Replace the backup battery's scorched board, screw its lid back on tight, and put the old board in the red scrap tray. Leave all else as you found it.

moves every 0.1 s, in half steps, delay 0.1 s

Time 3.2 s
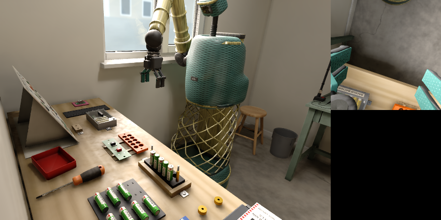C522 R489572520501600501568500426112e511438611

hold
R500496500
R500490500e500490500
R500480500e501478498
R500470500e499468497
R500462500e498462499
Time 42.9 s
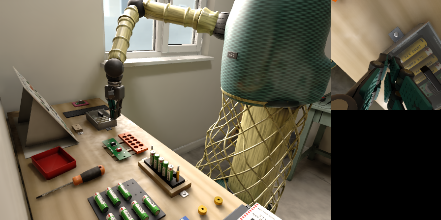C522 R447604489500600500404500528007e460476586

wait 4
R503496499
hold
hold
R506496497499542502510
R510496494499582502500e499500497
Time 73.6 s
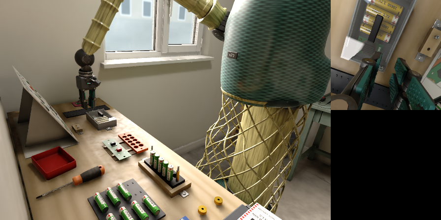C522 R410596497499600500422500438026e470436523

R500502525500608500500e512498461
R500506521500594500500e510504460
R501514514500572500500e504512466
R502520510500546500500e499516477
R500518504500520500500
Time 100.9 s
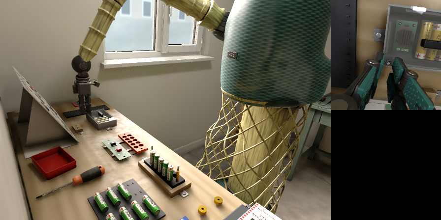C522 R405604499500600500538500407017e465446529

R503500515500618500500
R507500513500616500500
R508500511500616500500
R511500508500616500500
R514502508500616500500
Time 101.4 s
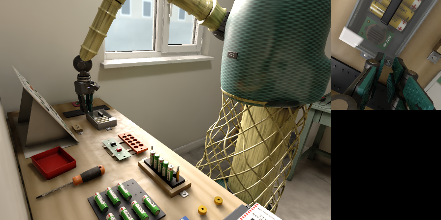C522 R406604503500600500432500426017e469444514

R513502505500616500500
R513502500500618500500
R513502498500606500500
R508502498500562500500
hold
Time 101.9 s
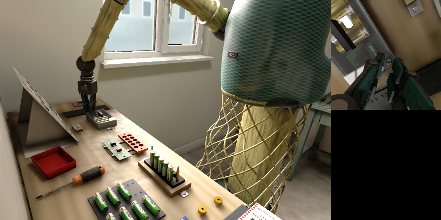C522 R409604504500600500403500526017e475446497

R502502501500502500500
hold
R500502500500488500483
R494502499500444500500
R488502501500402500500
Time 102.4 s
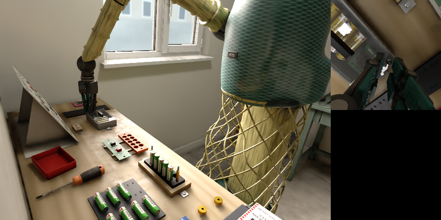C522 R410604504500600500405500532016e475446496

R489500499500384500500e477490569
R488500496500380500500e476494571
R489500492500378500500e478498567
R492500489500380500500e480500564
R494500486500380500500
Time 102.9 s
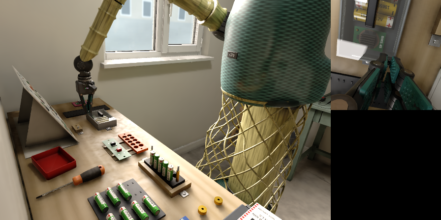C522 R406604503500600501425501434008e469444512

R497500485500380500500
R500500484498382499500
R504500484498382499500
R506500485498380499500
R509500487498380499500
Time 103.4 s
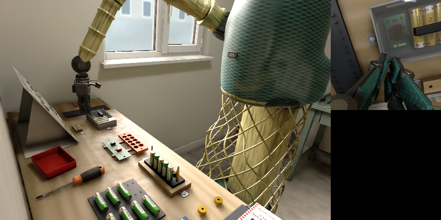C522 R405604500500600501526501404008e465445527

R513500489500380500500
R514500491500382500500e488516570
R514500494499382497500
R515500497499382497500
R516500500501382498500
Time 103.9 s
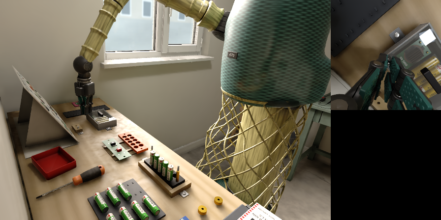C522 R408604497499600501598501482008e462449543

R514500503501382498500
R513500505501384498500
R511498508501386498500e495532570
R509498509501390498500e497532566
R506498510501392498500e499530558
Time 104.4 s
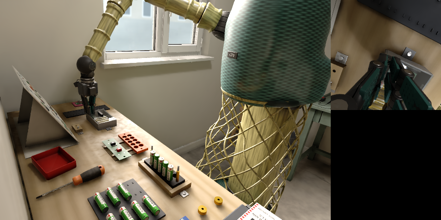C522 R412604498500600500559500580008e460455561

R503500511502394501500e500528552
R501500512502396501500e501526546
R499498511503398499500e500532543
R497500510503398499500e502560569
R496500507500412500500e504578582
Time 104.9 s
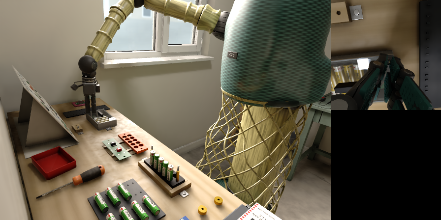C522 R412604502500600500464500593008e460463575

R495500504500450500500e504554552
R500500500500484500500
hold
hold
R504500493500544500510e496452452
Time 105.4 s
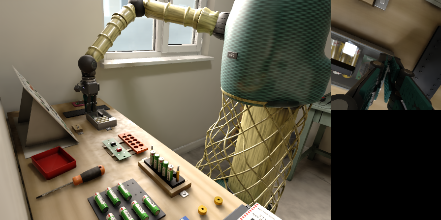C522 R411604503500600500429500570008e460474586

R506498489498588499509e494430426
R506498485500602500500
R506498485500602500500
R501498489499604502500
R496498491498606499500e500474457
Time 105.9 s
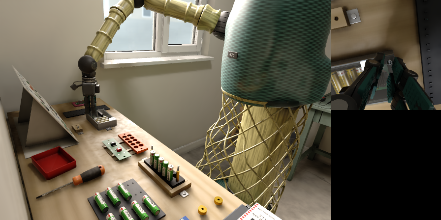C522 R413604500500600500492500600017e460462573

R496500486498606499500e500478457
R494498486500608500500e501474451
R492498489500612500500e501474446
R489500492500614500500e502476445
R487500495500616500500e504476441
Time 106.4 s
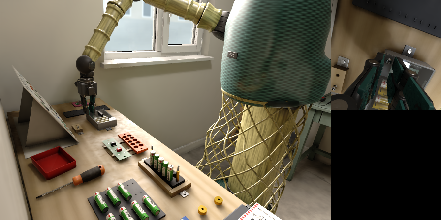C522 R411604498500600500582500557017e460455560

R488498498499618502500e507476440
R488498501499618502500e509476441
R489500503498616499500e507482440
R487498507498616499500e509482441
R490500510500618500500e510482442
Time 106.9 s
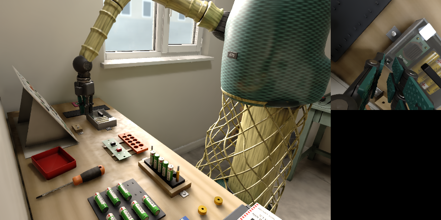C522 R407604497500600500587500451017e462449544

R493498512500618500500
R496498512500616500500
R500498513500616500500
R502500513500616500500
R505500512500616500500
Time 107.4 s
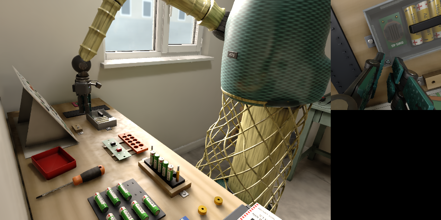C522 R405604501500600500493500400017e465445528

R510502512500618500500
R512500511500618500500
R514500508500616500500e517498446
R514502503500616500500
R515502501500616500500
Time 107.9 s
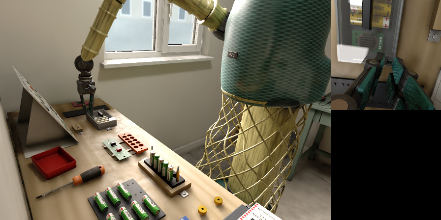C522 R407604504500600500407500463017e470443512

R513502498500606500500
R506502497500562500500
R503502499500520500500
hold
hold
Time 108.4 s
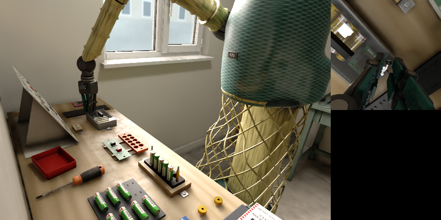C522 R410604504500600500406500535017e474444501

hold
R498502499500490500483
R493502501500448500500
R488502501500404500500
R489500499500384500500
